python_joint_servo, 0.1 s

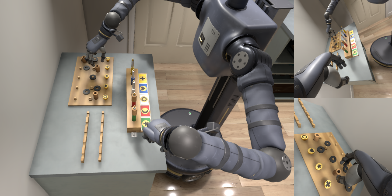R joints 79 49 -91 103 57 -53 43, 583 -169 70, 0 0 -100, 93 37 0, 36, tips 15 21 125, 23 72 126, 6 72 125, -10 40 66, -22 40 59. L joints 24 71 0 102 110 -98 -55, 414 389 204, 0 0 -100, -21 98 0, 31, tips 15 -24 124, 24 -70 125, 6 -70 125, -10 -40 66, -21 -39 60. Torso joints 679. Base. Camera 571 695 829, -19 -61 -77, -98 21 8
right.servo_j([1.383, 0.851, -1.589, 1.798, 0.988, -0.929, 0.751])
right.gripper.move(0.036)
right.move_thumb(0.015, 0.021, 0.125)
right.move_index(0.023, 0.072, 0.126)
right.move_middle(0.006, 0.072, 0.125)
right.move_ring(-0.010, 0.040, 0.066)
right.move_little(-0.022, 0.040, 0.059)
left.servo_j([0.418, 1.243, -0.003, 1.781, 1.920, -1.709, -0.953])
left.gripper.move(0.031)
left.move_thumb(0.015, -0.024, 0.124)
left.move_index(0.024, -0.070, 0.125)
left.move_middle(0.006, -0.070, 0.125)
left.move_ring(-0.010, -0.040, 0.066)
left.move_little(-0.021, -0.039, 0.060)
torso.move(0.679)
base.move(0.000, 0.000, 0.000)

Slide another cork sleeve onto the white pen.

right.servo_j([1.356, 0.855, -1.595, 1.779, 0.970, -0.896, 0.738])
right.gripper.move(0.035)
right.move_little(-0.021, 0.040, 0.059)
left.servo_j([0.416, 1.243, -0.001, 1.782, 1.921, -1.709, -0.954])
left.gripper.move(0.030)
left.move_thumb(0.016, -0.024, 0.124)
left.move_index(0.024, -0.069, 0.125)
left.move_ring(-0.010, -0.040, 0.065)
left.move_little(-0.021, -0.039, 0.059)
